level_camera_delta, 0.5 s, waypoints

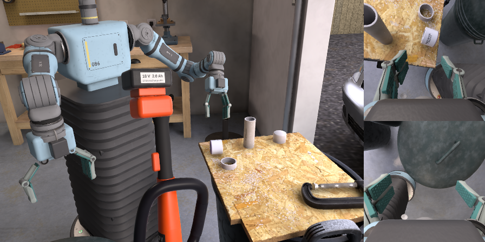R -290 407 567, 0 100 0, -73 0 -69, 120. L 120 468 1108, -4 84 -53, -93 -22 -28, 70. Camera 1333, -2 41 91, 100 4 0

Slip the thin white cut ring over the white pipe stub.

R500500500500500500500 L516526368478525481500
